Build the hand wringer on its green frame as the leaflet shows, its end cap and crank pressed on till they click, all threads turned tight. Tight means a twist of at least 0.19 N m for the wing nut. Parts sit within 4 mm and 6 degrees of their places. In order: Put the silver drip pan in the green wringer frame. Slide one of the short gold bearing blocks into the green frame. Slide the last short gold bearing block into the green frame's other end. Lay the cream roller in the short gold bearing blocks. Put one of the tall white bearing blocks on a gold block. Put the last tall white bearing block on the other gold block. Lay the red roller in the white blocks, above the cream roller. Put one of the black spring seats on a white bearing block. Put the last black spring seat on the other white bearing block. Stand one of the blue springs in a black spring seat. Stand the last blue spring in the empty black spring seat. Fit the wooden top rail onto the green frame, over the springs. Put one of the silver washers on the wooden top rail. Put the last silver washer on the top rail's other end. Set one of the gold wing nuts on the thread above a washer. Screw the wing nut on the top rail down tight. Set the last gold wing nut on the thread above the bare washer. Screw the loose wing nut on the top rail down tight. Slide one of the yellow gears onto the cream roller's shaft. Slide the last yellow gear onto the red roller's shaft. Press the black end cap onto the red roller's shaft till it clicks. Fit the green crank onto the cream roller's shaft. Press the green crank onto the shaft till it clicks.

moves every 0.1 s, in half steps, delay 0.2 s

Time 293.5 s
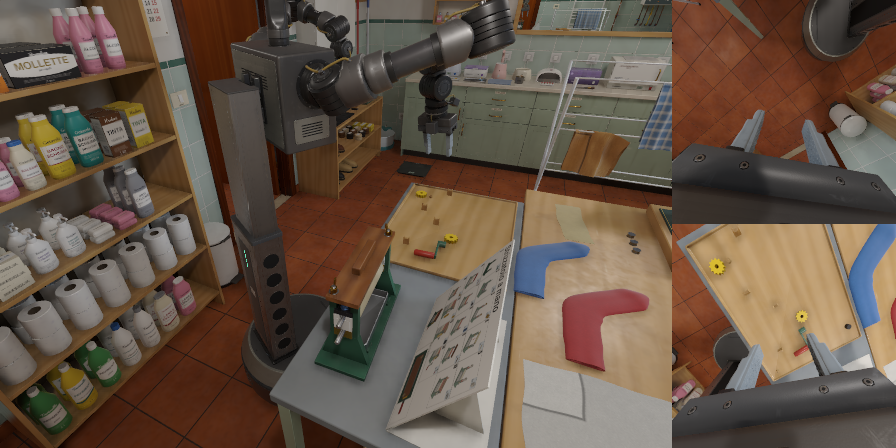C534 R581619535523597504572486432062e584523488 L495605665501600500403501475054e437512686

R497604616524534468500e492590694 L376472512500486502500
R503606619526532469500e476602682 L397478507500488502500
R509604622525530471500 L423486503500490502500
R517602621525528473500 L460494502
R521602619525528475500
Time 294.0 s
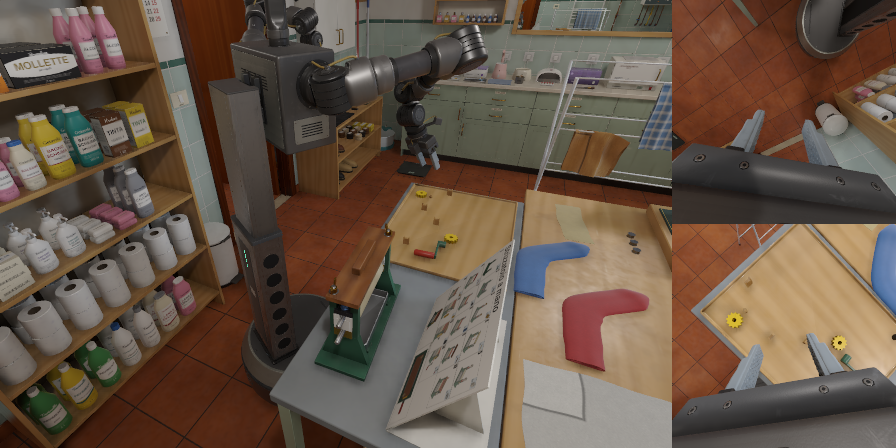C534 R582644564547588510546485413062e582544531 L466598668501600500407501464054e408516688

R522600611527526475500
R519594601527522477500e440622570 L502498498
R512578576520514482500e453606539
R506558553513510487500e468584517
R503532527e484550502
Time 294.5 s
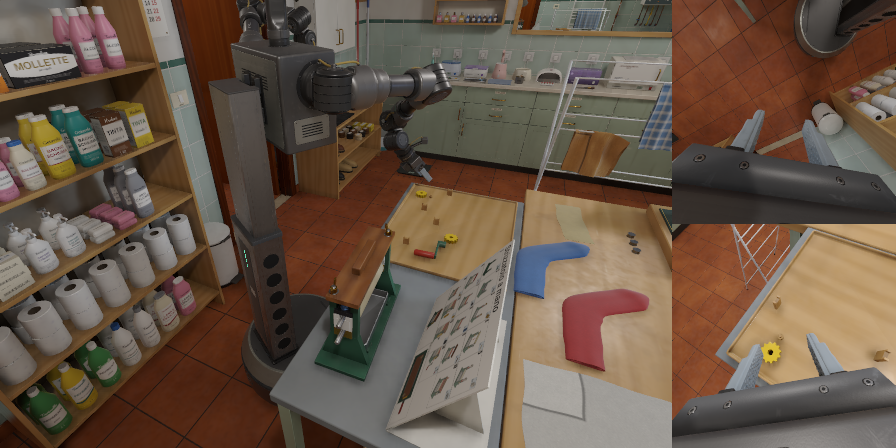C534 R586668590566574514524496403062e569573552 L463598669500600500407500462054e406517688

hold
hold
hold
R500500500
hold
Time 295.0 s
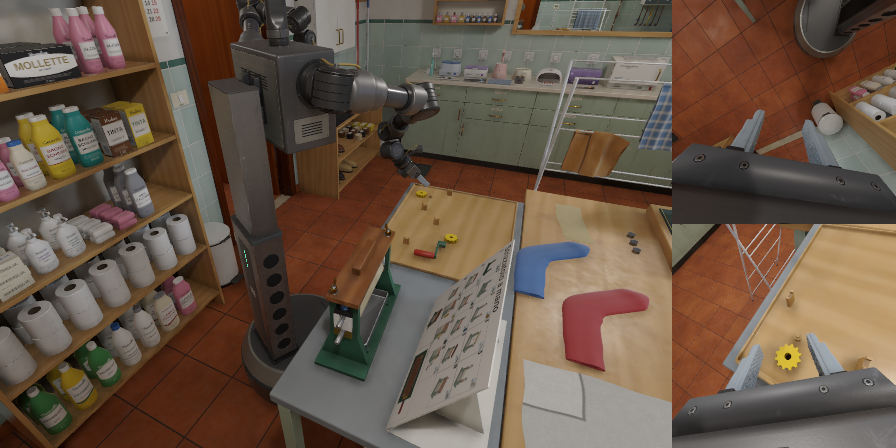C534 R587674595569571515521499402062e566579552 L463598668500600500407500462054e406516688

hold
hold
L502498498
hold
hold
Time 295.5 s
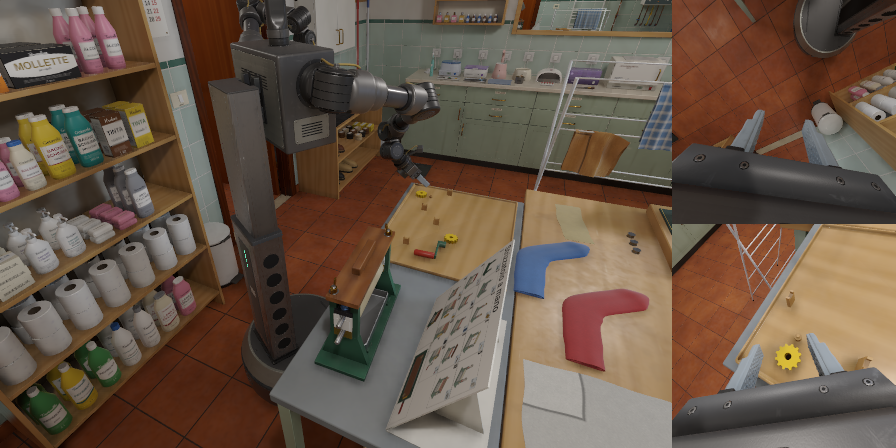C534 R587674595569571515521499402062e566579552 L463598668500600500407500462054e406516688

hold
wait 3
R498526502502502500500e495532491
R496552504502504500500e487556489
R496568502e483568486
R500560504500502498500e483556488
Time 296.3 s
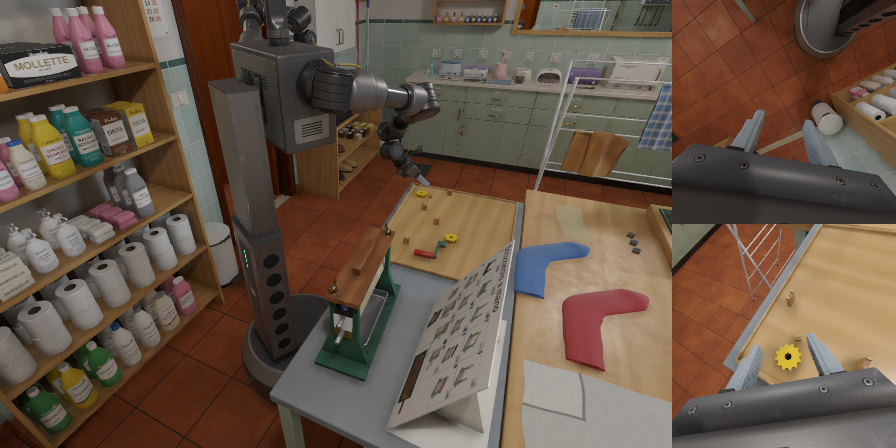C534 R587676595569571515521500402062e566584551 L463598668500600500407500462054e406516688

R500548500e487544490
R498534500
R498518500
hold
hold
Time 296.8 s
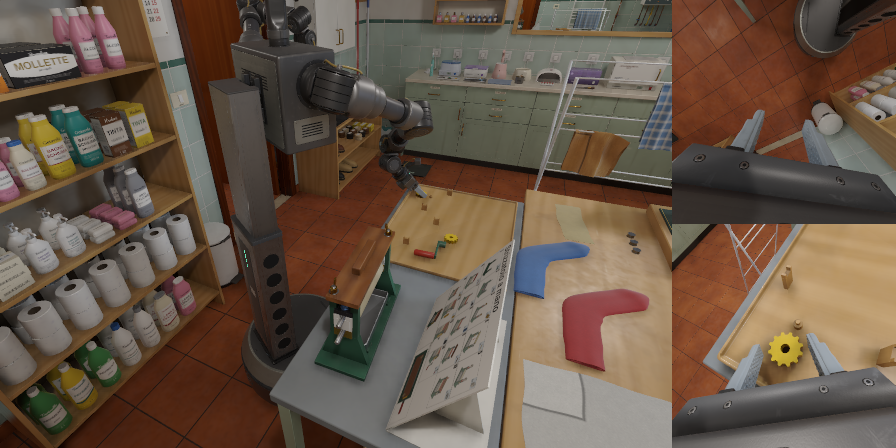C534 R586689596570570513519500402062e562593549 L463598668500600500407500462054e406516688

R500500498500500500493
hold
R500500500500500500493
hold
R500500500500500500493
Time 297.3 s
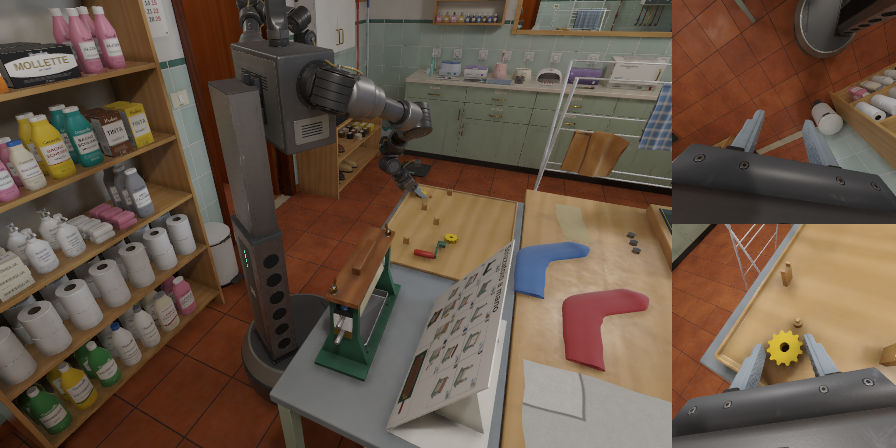C534 R586689596570570513519500402050e562593549 L463598668500600500407500462054e406516688

hold
R500500500502500500493
hold
R500500500500500500493
hold
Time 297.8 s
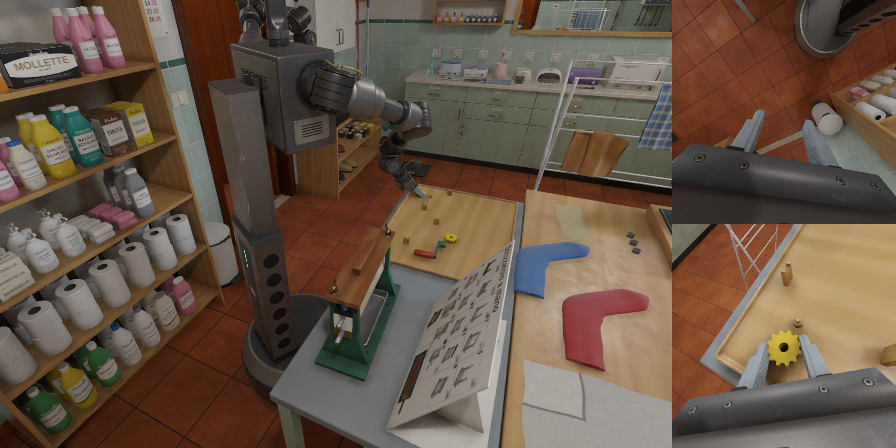C534 R586689596570570514519501402042e562593549 L463598668500600500407500462054e406516688

hold
R498470498
R501440492502500502500
R512416465513502511500
R522414430524506521500
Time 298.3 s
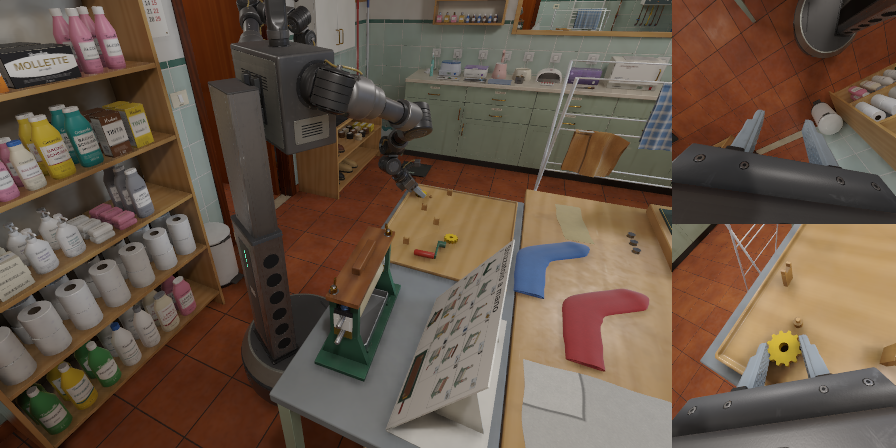C534 R586686596570570514519500402042e565591548 L463598669500600500407500462054e406516688

R531412399533510528500e610408345
R535414385536512534500
R534416377538512538500
R531418381538512538500
R529416381538512538500
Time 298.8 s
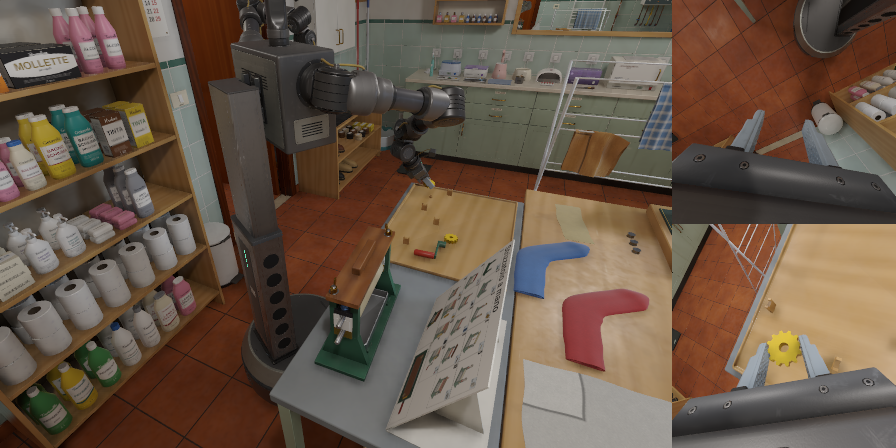C534 R592666576556578526510525404042e587571511 L463598668500600500407500462054e406516688

R531414383538512540500
R531414381538512542500
R534414379536512542500e427454293
R534416379533512544500
R534416379533512546500
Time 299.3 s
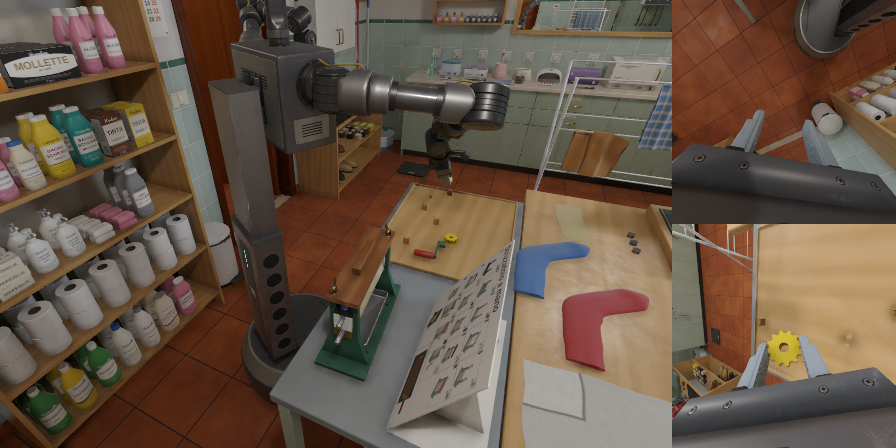C534 R599646548533582546488552416042e581558455 L463598668500600500407500462054e406516688

R534416377531512548500
R532418379529512548500
R534416377527512547500
R534416377527510549500
R533420381525510547500
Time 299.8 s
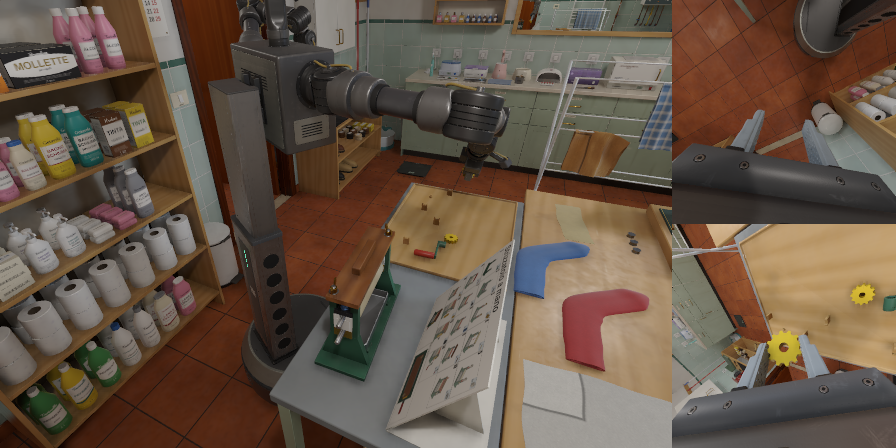C534 R607626519509576564458561433042e561555427 L463597668500600500407500462054e406516688

R530426391521508545500
R526438410518506538500
R519452436513504530500
R510474465508502517500
R504488486
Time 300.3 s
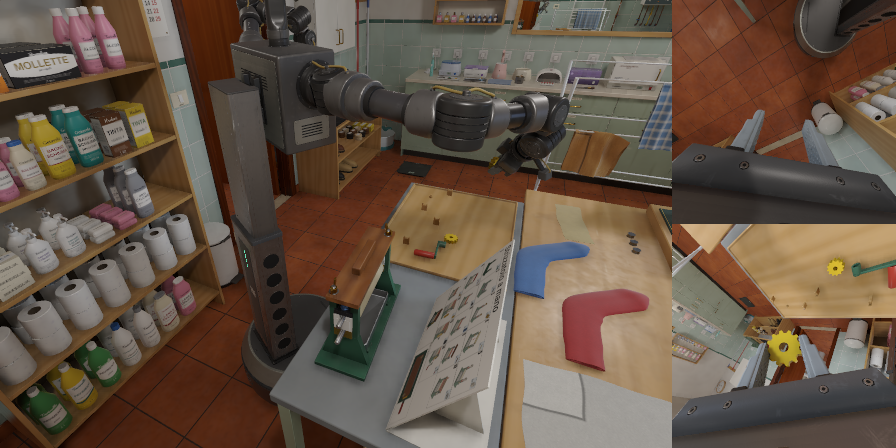C534 R614609493489563577433553447042e559554425 L463597668500600500407500462054e406516688

hold
hold
hold
B500500498
B500500492
